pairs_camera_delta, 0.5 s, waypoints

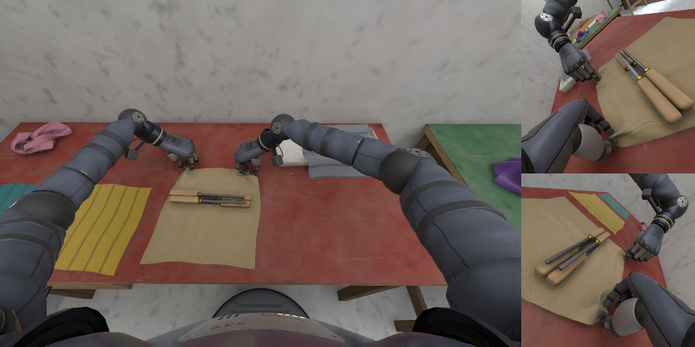R -46 -6 734, -3 58 81, -100 -2 -1, 5, tips 15 31 125, 16 59 126, 6 43 75, -10 40 67, -21 39 60. L -255 -22 745, 2 58 81, -100 0 3, 0, tips 15 -34 125, 16 -55 126, 6 -44 75, -10 -40 66, -22 -39 60. Base. Head 0 54. Camera 1408, 0 -58 -81

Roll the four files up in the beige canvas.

R: position x=-4 y=+2 z=+3 rotation rx=-0.2 ry=+0.4 rz=-0.3 grip=-5 thumb thumb_x=+0 thumb_y=+10 thumb_z=+0 index index_x=+1 index_y=-10 index_z=+0 middle middle_x=+0 middle_y=+0 middle_z=-1 ring ring_x=+0 ring_y=+0 ring_z=-1 little little_x=+0 little_y=+0 little_z=+0 | L: position x=+4 y=+4 z=+3 rotation rx=+0.0 ry=-0.2 rz=-0.2 grip=-1 thumb thumb_x=+3 thumb_y=-24 thumb_z=-9 index index_x=+5 index_y=+26 index_z=-11 middle middle_x=+0 middle_y=+0 middle_z=-2 ring ring_x=+0 ring_y=+0 ring_z=-2 little little_x=+1 little_y=-1 little_z=-2 | base forward=+0 left=+0 turn_left=+0.0 | head pan=-0.1 tilt=+0.0
